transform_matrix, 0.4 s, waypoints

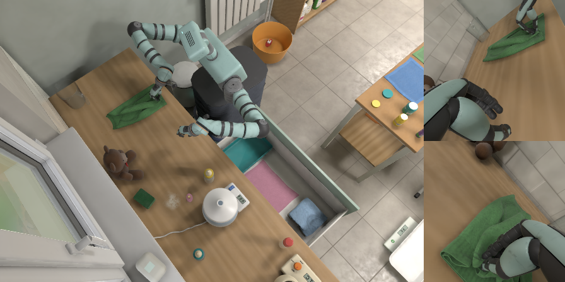R 484 -32 281, 0 0 -100, 100 1 0, 0, tips 12 33 105, 18 43 105, 3 41 104. L 489 296 379, 0 -1 -100, -69 72 0, 18, tips 13 -24 104, 17 -54 105, 3 -55 105. Base. Camera 732 912 1883, -20 -32 -93, -82 57 -1
right matrix: -0.005 1.000 0.000 0.484 1.000 0.005 0.001 -0.032 0.001 0.000 -1.000 0.281; gripper: 0.000; thumb: 0.012 0.033 0.105; index: 0.018 0.043 0.105; middle: 0.003 0.041 0.104
left matrix: -0.725 -0.689 -0.001 0.489 -0.689 0.725 -0.005 0.296 0.005 -0.003 -1.000 0.379; gripper: 0.018; thumb: 0.013 -0.024 0.104; index: 0.017 -0.054 0.105; middle: 0.003 -0.055 0.105
base: 0.000 0.000 0.000

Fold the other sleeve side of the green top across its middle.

right gripper: 0.022; thumb: 0.013 0.022 0.104; index: 0.018 0.057 0.105; middle: 0.004 0.057 0.105
left matrix: -0.725 -0.689 -0.001 0.489 -0.689 0.725 -0.004 0.296 0.004 -0.002 -1.000 0.379; gripper: 0.011; thumb: 0.013 -0.024 0.105; index: 0.017 -0.055 0.106
